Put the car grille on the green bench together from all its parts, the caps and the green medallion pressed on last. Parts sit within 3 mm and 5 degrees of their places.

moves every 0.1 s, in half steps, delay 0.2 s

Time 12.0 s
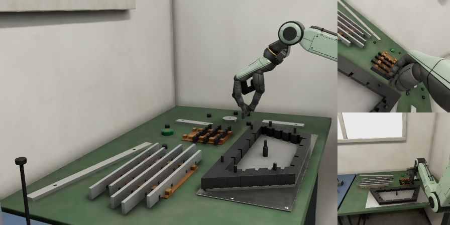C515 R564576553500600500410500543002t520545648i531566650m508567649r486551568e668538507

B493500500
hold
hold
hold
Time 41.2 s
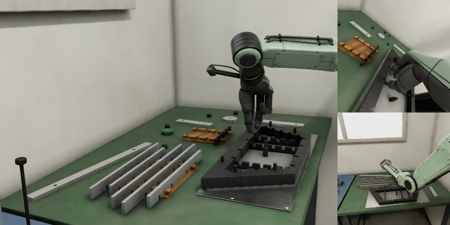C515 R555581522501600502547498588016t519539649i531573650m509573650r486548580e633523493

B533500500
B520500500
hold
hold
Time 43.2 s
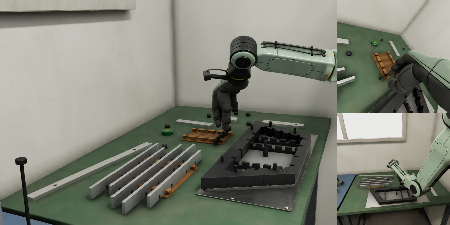C515 R540585540500600501479499598015t519539649i531573650m509573650r486548580e634534503

R504512540500438502500
R506512536500444502500
R504510536500446502500
R502510534500448502500
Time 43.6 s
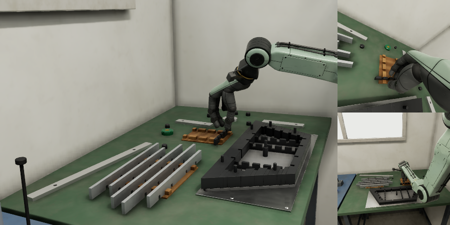C515 R541588548501600500436500577015t519539649i531573650m509573650r486548580e646538507

R504510530500454500500
R504508524500466500500
R502504514500478500500
R500502506
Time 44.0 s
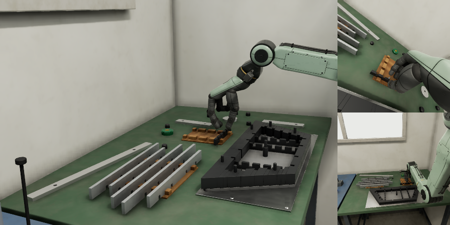C515 R542590555500600500413500549015t519539649i531573650m509573650r486548580e649539511

hold
hold
hold
hold
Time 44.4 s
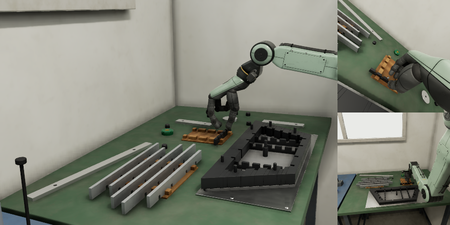C515 R542590557500600500410500543015t519539649i531573650m509573650r486548580e649538512

R500510500498500500500
R500522498
R500526498
R500524500
R500518500
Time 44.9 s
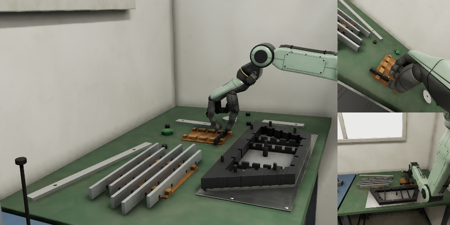C515 R542593557500600500410500543015t519539649i531573650m509573650r486548580e649538512

R500512500t500502500i500498500m500498500
R500506500t500505500i500495500m500495500
R500504500t500505500i500495500
Rt500505500i500494500m500495500
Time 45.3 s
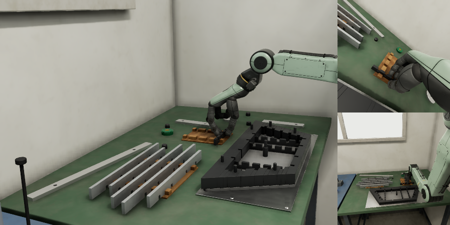C515 R542597556500600500410500543015t519539649i531573650m509573650r486548580e649538512

Rt500505500i500494500m500495500
Rt500505500i500499500m500499500
Rt500504499i499497499m499498499
Rt501511496i498494497m499495497r500501497
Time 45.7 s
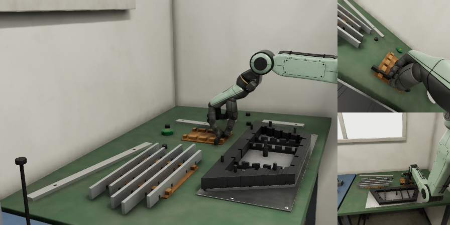C515 R542597557500600500410500543005t520544649i531568651m509568650r486548580e649538512

Rt502516493i498490496m499491495r500500496
R500500500t502517493i498490496
R500492500t502517494i498490496m499491496r500500497
R502484496500498502500r500500497
R506470486500490502500r500500497
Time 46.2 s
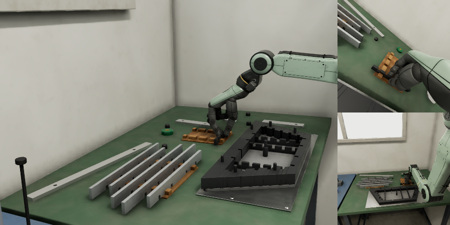C515 R542598556500600500410500543002t519546648i531567650m508567649r486548576e649538512

R512456470500478500500r500501497
R520444446500462500500r500501497
R528442428498448500500
R532452414498438498500r500501497
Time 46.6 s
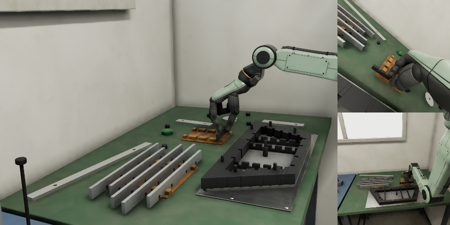C515 R543591553499600500407499536002t519546648i531567650m508567649r486549573e651539511

R532466408498432498500
R534484406498430498500
R534496408498430500500r500501498
R534500406496430500500
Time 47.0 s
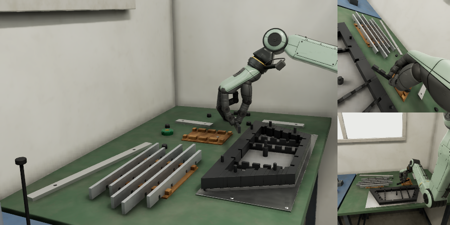C515 R549581535500600500400500492002t519546648i531567650m508567649r486550569e656540509

R534502404496430498500
R534506406498432498500
R532512408498434498500
R528516420496440498500
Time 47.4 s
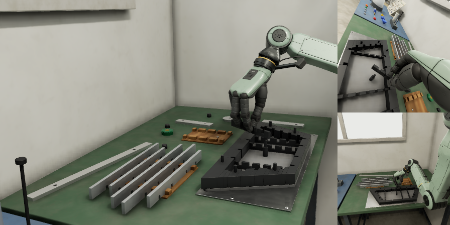C515 R557581514500600500418500443002t519546648i531567650m508567649r486551567e657540507

R522518436496452498500
R514516458498468498500
R508510478498484500500
R502504490498494500500
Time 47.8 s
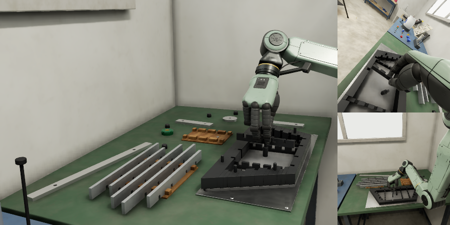C515 R563584497501600499450500413002t519546648i531567650m508567649r486551567e655540506

hold
R500500500
hold
hold
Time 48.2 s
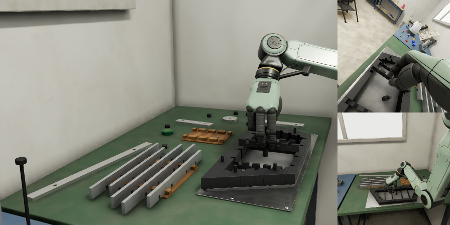C515 R564585494501600499457500410002t519546648i531567650m508567649r486551567e654540505

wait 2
R500510500498498498500
R500518500498496498500
R498518502498496498500
R498512502
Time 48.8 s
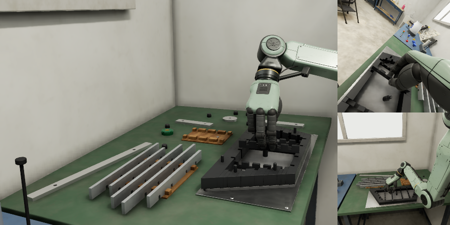C515 R564587494502600498458499409002t519546648i531567650m508567649r486551567e654540506

R500506502
R504502504
R504504506
R502504508
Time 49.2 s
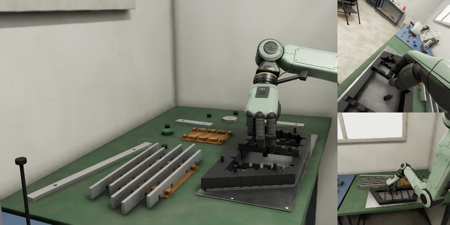C515 R564589494503600497459499409002t519546648i531567650m508567649r486551567e653540506

R500504506502500504500
R496500502504500510500
R496500498504502508500
R498502496502502504500
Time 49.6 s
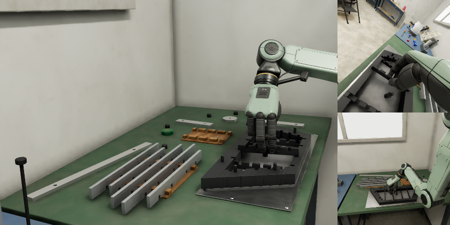C515 R564589496500600498459499409002t519546648i531567650m508567650r486551567e654540506

R498502494502500504500
R498502494
R500508498500500498500
R502510502498500494500
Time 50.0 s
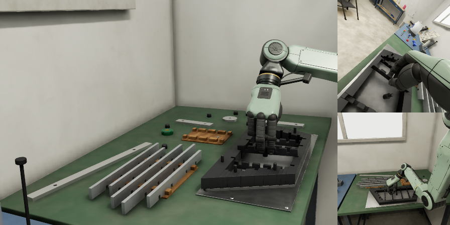C515 R563589495497600500459499409002t519546648i531567650m508567650r486551567e656540505

R502508502
R500502502498500498500
hold
hold
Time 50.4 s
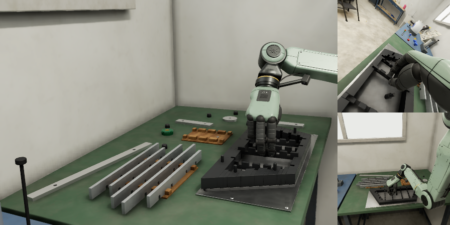C515 R564591495500600499459499409002t519546648i531567650m508566650r486551567e655540505

R502508500
R500516500t501513496i498492498m500494498
R500520500t500504499i499497499m500498499
R500518500t500499500i500501500m500501500
